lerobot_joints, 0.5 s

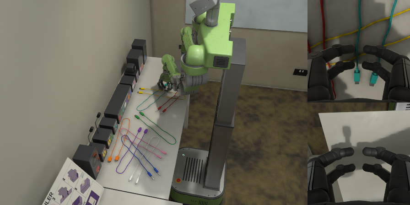R joints 69 -11 62 48 137 124 -23, 232 -601 924, 0 0 -100, -1 100 0, 14, tips 18 -15 131, 18 15 130, -18 15 130, -18 -15 131. L joints -65 32 13 44 133 117 1, 327 -250 875, 7 16 -98, 91 -40 0, 14, tips 18 15 131, 18 -15 130, -18 -15 130, -18 14 131. Torso joints 819. Base. Camera -8 1261 2249, 20 -69 -70, -97 -24 -4
{"right_j1.pos": 69.3, "right_j2.pos": -11.1, "right_j3.pos": 62.2, "right_j4.pos": 48.4, "right_j5.pos": 136.9, "right_j6.pos": 123.6, "right_j7.pos": -22.9, "right_grip.pos": 11, "right_thumb_x.pos": 18.4, "right_thumb_y.pos": -15.3, "right_thumb_z.pos": 130.9, "right_index_x.pos": 18.4, "right_index_y.pos": 14.7, "right_index_z.pos": 130.1, "right_middle_x.pos": -18.4, "right_middle_y.pos": 14.8, "right_middle_z.pos": 130.4, "right_ring_x.pos": -18.4, "right_ring_y.pos": -14.9, "right_ring_z.pos": 130.7, "left_j1.pos": -64.7, "left_j2.pos": 31.5, "left_j3.pos": 13.3, "left_j4.pos": 43.8, "left_j5.pos": 133.3, "left_j6.pos": 116.9, "left_j7.pos": 1.5, "left_grip.pos": 11, "left_thumb_x.pos": 18.4, "left_thumb_y.pos": 14.8, "left_thumb_z.pos": 130.5, "left_index_x.pos": 18.4, "left_index_y.pos": -14.8, "left_index_z.pos": 130.5, "left_middle_x.pos": -18.4, "left_middle_y.pos": -14.8, "left_middle_z.pos": 130.5, "left_ring_x.pos": -18.4, "left_ring_y.pos": 14.4, "left_ring_z.pos": 130.5, "t1.pos": 818.6, "forward.pos": 0.0, "left.pos": 0.0, "turn_left.pos": 0.0}

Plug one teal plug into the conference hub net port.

{"right_j1.pos": 69.3, "right_j2.pos": -11.2, "right_j3.pos": 62.2, "right_j4.pos": 48.5, "right_j5.pos": 136.9, "right_j6.pos": 123.7, "right_j7.pos": -22.9, "right_grip.pos": 11, "right_thumb_x.pos": 18.4, "right_thumb_y.pos": -15.3, "right_thumb_z.pos": 130.9, "right_index_x.pos": 18.4, "right_index_y.pos": 15.0, "right_index_z.pos": 130.8, "right_middle_x.pos": -18.4, "right_middle_y.pos": 15.1, "right_middle_z.pos": 130.8, "right_ring_x.pos": -18.4, "right_ring_y.pos": -14.7, "right_ring_z.pos": 130.9, "left_j1.pos": -66.9, "left_j2.pos": 41.7, "left_j3.pos": 4.2, "left_j4.pos": 35.2, "left_j5.pos": 139.0, "left_j6.pos": 106.7, "left_j7.pos": 10.3, "left_grip.pos": 11, "left_thumb_x.pos": 18.4, "left_thumb_y.pos": 15.4, "left_thumb_z.pos": 130.0, "left_index_x.pos": 18.4, "left_index_y.pos": -15.0, "left_index_z.pos": 130.6, "left_middle_x.pos": -18.4, "left_middle_y.pos": -15.0, "left_middle_z.pos": 130.6, "left_ring_x.pos": -18.4, "left_ring_y.pos": 13.7, "left_ring_z.pos": 130.1, "t1.pos": 818.6, "forward.pos": 0.2, "left.pos": 0.0, "turn_left.pos": 0.0}
